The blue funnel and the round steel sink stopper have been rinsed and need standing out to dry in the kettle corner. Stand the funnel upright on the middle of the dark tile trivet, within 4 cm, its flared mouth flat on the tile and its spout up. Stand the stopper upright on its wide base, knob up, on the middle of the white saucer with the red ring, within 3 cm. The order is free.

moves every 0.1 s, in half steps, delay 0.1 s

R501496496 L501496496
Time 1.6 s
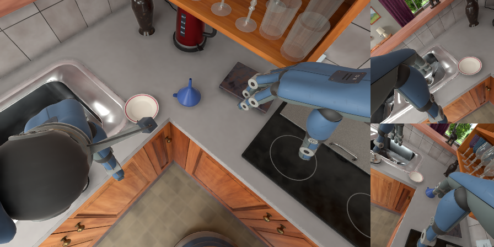C565 R558606299500600500433500575154t526483696i537667699m507668700r478668694e595433291 L447618290500600500567500426154t526517696i537333699m507332700r478331694e426477193

R501502496 L499502496
R501514496e497522503 L499514496e503528505
R499534496e495540505 L499534496e503546505
R499552496e494560507 L501554496e502564507
R499558496e496566509 L501560496e504570507
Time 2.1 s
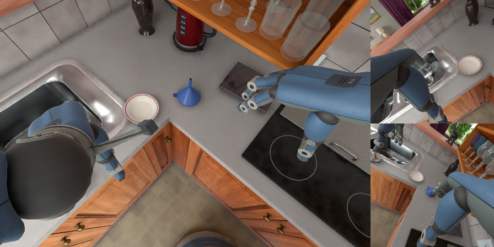C565 R558609298500600499433500575154t526483696i537667699m507668700r478668694e595436291 L447622290500600500567500426154t526517696i537333699m507332700r478331694e426479193

R501554496e497562505 L501554496e504566507
R501552496e499560504 L499552496e503564505
R501550496e498558501 L499548494e503562505
R499548496e498556501 L499548494e503562505
R499540496e499546496 L501540496e503556503
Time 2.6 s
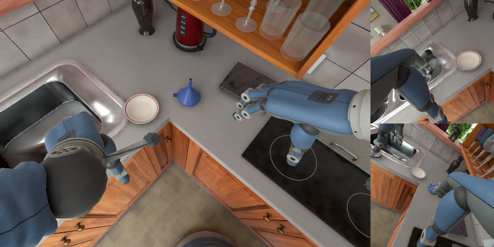C565 R558621299500600500433500575154t526483696i537667699m507668700r478668694e595448292 L447634289500600500567500426154t526517696i537333699m507332700r478331694e426491193

Re500530492 Le503542503
hold
hold
hold
L499500496
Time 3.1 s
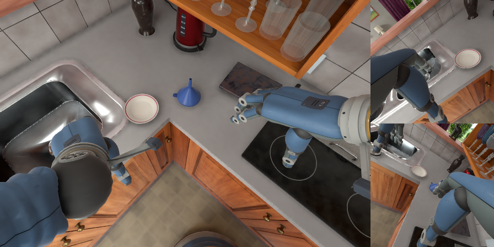C565 R558625298500600500433500575154t526483696i537667699m507668700r478668694e595453291 L447638290500600500567500426154t526517696i537333699m507332700r478331694e426497193

hold
hold
hold
R501498496i501500500m501500500r500490501
Ri503500500m502500500r500449496
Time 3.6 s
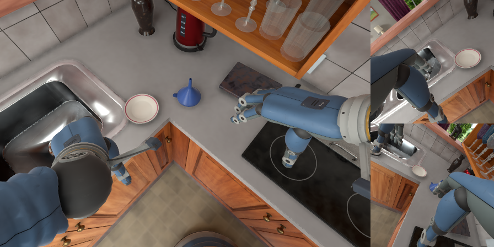C565 R558625299500600499433500575154t526483696i537667699m507668700r478668694e595453291 L447638290500600500567500426154t526517696i537333699m507332700r478331694e426497193

Ri504500500m503500500r502404458
Rm503500500r503415426
Rr503456423
Rr502491455
hold
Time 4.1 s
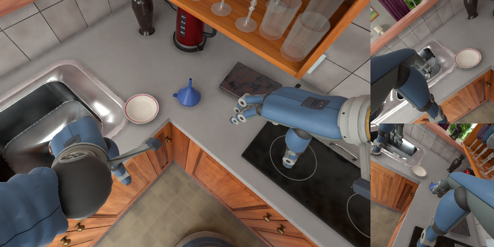C565 R558626298500600499433500575154t526482696i541667699m511668700r481565616e595453291 L447638290500600500567500426154t526517696i537333699m507332700r478331694e426497193

Rr500499495
Rr500500498 Lm500501500
Li497500500m500519501r500510501
Li493500499m501568480r500551496
Li491500499m502590442r502596458
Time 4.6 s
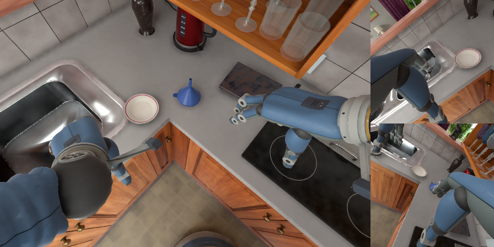C565 R558626298500600499433500575154t526482696i541667699m511668700r481565607e595453291 L447638290500600500567500426152t526517696i535333698m507345700r478339694e426497193

Li493500499m503569430r503585426
Lm502528449r503545423
Lr502509455
Lm501502490
Lm500500493r500500495
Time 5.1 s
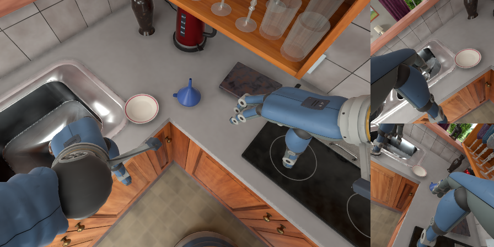C565 R558626298500600499433500575154t526482696i541667699m511668700r482565607e595453291 L447638290500600500567500426110t526518696i527334697m510430625r482435608e426497193

Lm500500495r500500498
hold
hold
hold
hold
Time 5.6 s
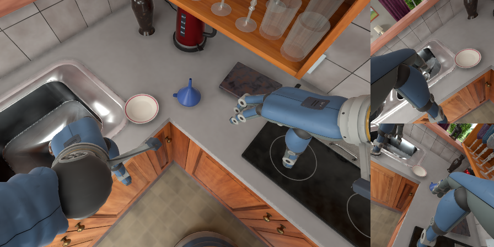C565 R558626298500600499433500575154t526482696i541667699m511668700r482565607e595453291 L447638290500600500567500426110t526518696i527334697m510430620r481435607e426497193

hold
R487500503t500505502i501491501m500494500 L498498493502498499500t500495501i500514502
R470506511t500512502i501484501m500488500 L494498490504498499500t500489502i500520503
R442514525m500488500 L489500485507494498500t500489501i500517501
R418520540t500512500i500489500m500488500 L486502482509492496500t500487500i500513500
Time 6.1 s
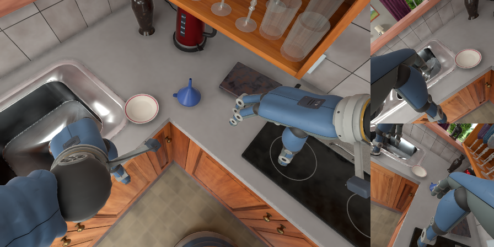C565 R555627300500600499433500575139t527491698i542654700m511659700r482565607e593454291 L447638289501600501568500426094t527510698i527350700m510430620r481435607e425497192

R398526553t500510500i500488500m500488500 L481504477514490493500t500490500i500511500
R390530563501502502500t500510500i500488500m500488500 L476506473516488492500t500488500i500513500
R403528560503510511500t500511500i500488500m500488500 L473508469521486491500t500487500i500512500
R423524553504520524500t500510500i500488500m500488500 L471508466521484491500t500488500i499512500
R451518541506530532500t500510500i500488500m500488500 L472508464521482489500t500489500i500512500
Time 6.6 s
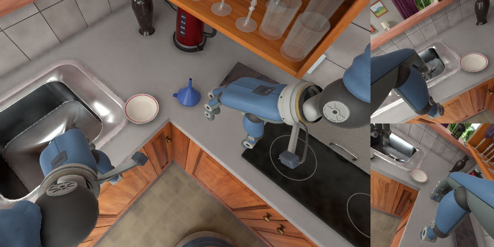C565 R535633311499600499436500576105t527508698i542636700m511640700r482565607e578459292 L442640286505599512573505432065t527491698i527369700m510430620r481435607e418499187

R470514532509534537500t500510500i500488500m500488500 L472508462521482489500t500489500i500512500
R481514526509536539500t500509500i500488500m500488500 L470510462523482489500t500489500i500505500
R482514522507536539500t500509500i500488500m500488500 L468512461523482489500t500490500i500505500
R484516523505536538500t500510500i500489500m500488500 L466514463523482489500t500490500
R484516523505536538500t500510500i500495500m500488500 L465512465521482489500t500499500
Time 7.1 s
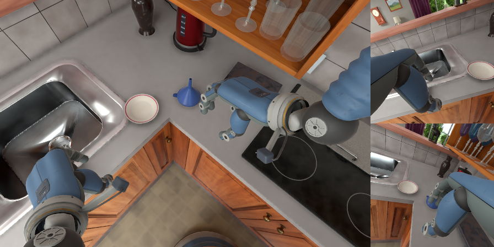C565 R527636319475597506457483589071t527522698i542616700m511621700r482565607e586474302 L437642280509595529582510443043t527474698i527381700m510430620r481435607e407507178

R486516525505536538500t500511500i500496500m500495500 L468512463521482489500t500491499i501512498m500500497r500500497e458556453
R489516526505536538500t500511500m500496500 L466512463521482489500t500498500i500501500m500499500r501500500e461562451
R491516527505536538500t500502499i500497499 L468514461523482489500t500489499i500508499m500500498r500500498
R493516527505536538500t500509498i499494499m500493498r500500497 L468514463523482491500t500499501i499495501m500500502r500500502
R495516530505536536500t500502500i500499500m500499500r501500500 L469512466523482489500
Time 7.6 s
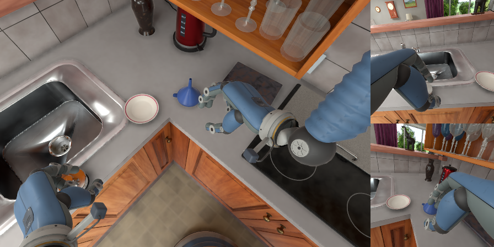C565 R523640325454587519487473595050t527535698i542610699m511611700r482565606e595495310 L430644274511589545589511456030t527465697i528388699m511430618r482435605e398518167

R497518530505534536500t500510499i499497500m500497499r500500498 L469512466523482489500
R501518529505534536500t499500501i500504501m500503501r500500502 L469514466523482489500t500501500
R503518528505534538500 L469516466523482489500
R507518529505536538500 L471516466523482489500
R507518529505536536500 L469516466523482491500
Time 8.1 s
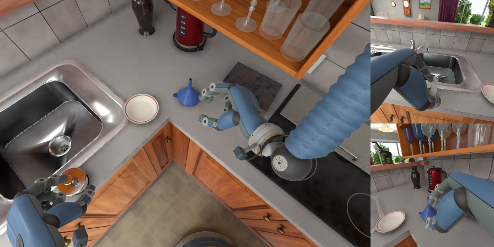C565 R522643333440572535519471594045t526540698i541610700m511611699r482565607e599516313 L423647268510579560595511469034t527467698i527384700m511430620r482435607e392529157

R507518529505536536500 L471516466523482491500
R505518528505534536500 L469518466523482489500
R505518528505534536500 L471518468523482489500
R505520530504534536500 L469518468525482490500e496564458
R503518530504534536500 L472520471525482490500e501566463
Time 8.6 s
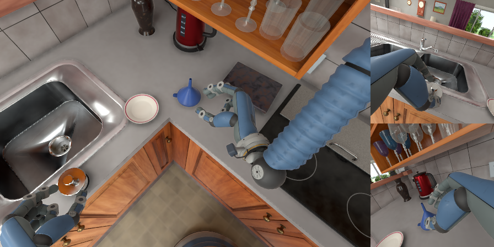C565 R523647342435552555552478583046t526539698i541611700m511611700r482565607e597538311 L416650262507567574599507485034t527467698i527384700m511430620r482435607e390542147

R503518530504536534500 L470522470523482491500e504564466
R501518529504536534500 L473524475523482491500
R500520527504534534500 L476522480521484491500
R496520526504532534500 L481522487518486492500
R494518523503530530500 L486520490514488493500
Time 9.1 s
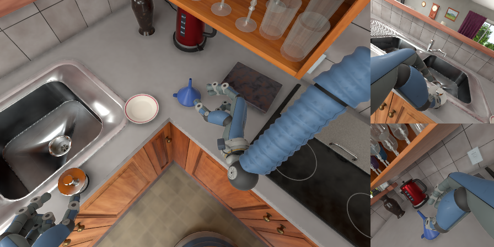C565 R524650349440534572575491566046t526539698i541611700m511611700r482565607e593552308 L411654259501554584600502497034t526467698i527384700m511430620r482435607e390554141

R492514517503524523500 L493516496511492497500
R493508511502518517500 L497510497507494498500
R497504503 L498504500504496499500
hold
hold
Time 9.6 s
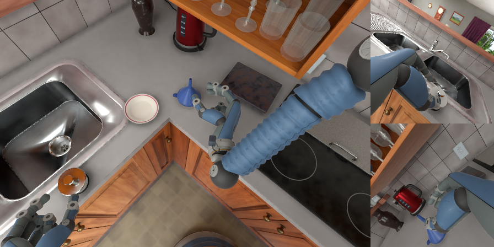C565 R523653353446526580583500556046t526539698i541611700m511611700r482565607e589559305 L409657259499550587600500501034t526467698i527384700m511430620r482435607e392558140

hold
hold
hold
R499494496 L501496496
R497492495 L501494494
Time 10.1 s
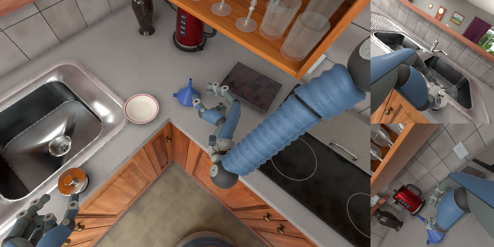C565 R523653353446526580583500556046t526539698i541611700m511611700r482565607e589559305 L409657259498550587600500502034t526467698i527384700m511430620r482435607e392559141

hold
R499492496
hold
hold
hold
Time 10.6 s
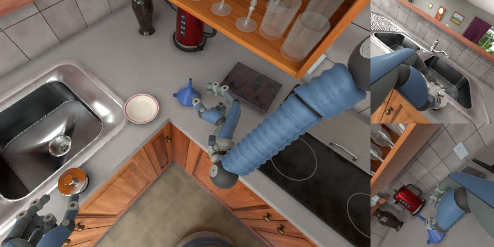C565 R523652352446526580583500556046t526539698i541611700m511611700r482565607e589558305 L410657259498550587600500502034t526467698i527384700m511430620r482435607e392558140

R492500506i500499500m500499500 L498502508t500499500i500501500
R485506519t500505500i500495500m500496500 L498508518
R470514538t500506500i500494500m500495500 L499520539
R462520554i500494500m500495500 L499528553t500495500i500505500
R456518561t500505500i500494500m500495500 L498532559t500494500
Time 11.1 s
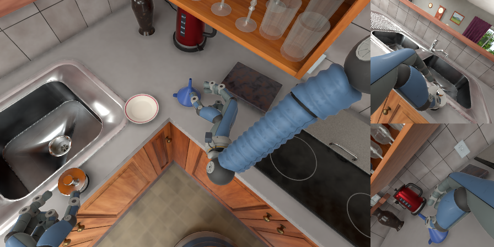C565 R520654356446526580583500556037t526544698i541606700m511607700r482565607e587559305 L409659263499550587600500502033t527466698i527385700m511430620r482435607e393559143

R457512557t500504500i500494500m501495500 L499530555t500494500i500506500
R466504545t500504500i500494500m501495500 L500522543t499495500i500506500
R476498531t500505500i500494500m500495500 L501516529t499495500i500506500
R486496517t500505500i500494500m500495500 L501506515t500495500i501506500
Rt500505500i500494500m500495500 Lt500495500i500506500
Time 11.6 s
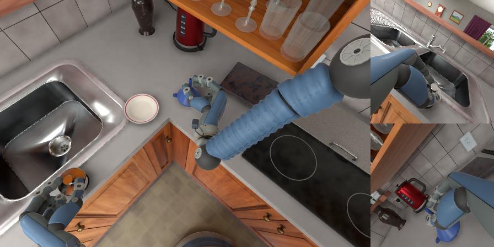C565 R512657367446525580583500556022t527550698i541597700m511599700r482565607e581560304 L409665273498550587600500502019t526457698i528393700m511431620r482435607e399564151

Rt500505500i500493500m500495500 Lt500495500i500506500
Rt500505500i500493500m500495500 Lt500495500i500506500
Rt499500500i500498499m500495500 Lt500495500i500501500
Rm500494500 Lt500497499i500504499m500499500r500500499
Rt500506498i500495498m500499499r500500499 Lt500494498i501508498m500500496r500500496
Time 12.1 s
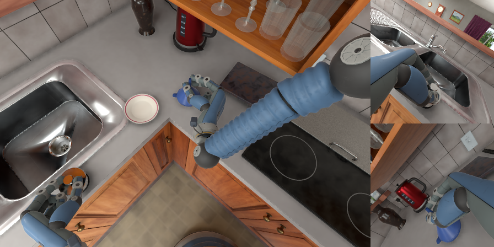C565 R512657368446526580583500556012t526553699i542591700m511592700r482565607e581560304 L409665274498550587600500502012t526452699i528398701m511430620r482435607e399564151

Rt501511497i499494499m500499498r500500496 L499498498t501491497i502512497m500501495r500500495
Rt501514497i499493499m499498498r500500495 Lm500501495r500500495
R501492496t501513497m499496498r500500495e500508498 L499496496t501489498i502512497m500500495r500500495
R501480496i499492497r500500495 L501484496m500500495r500500495
R501466496r500500495 L501472496m500500495r500499495
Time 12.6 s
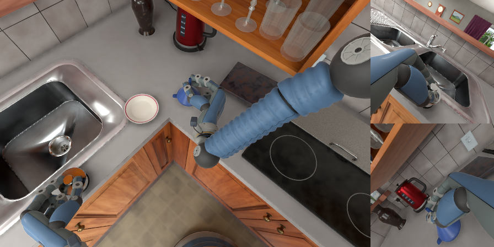C565 R512657368446526580583500556010t526555698i542590701m511592699r482565601e581560304 L409665274498550587600500502011t526451698i529400700m511430613r482435599e399564152

R500452498r500501495 L500460498i501511497m500500495r500499496
R499450498 L499458498m500500495r500499496
R499462498r500501496 L499468498m500500495r500499496
Rr500501496 Lm500500495
Lm500499496r500498498
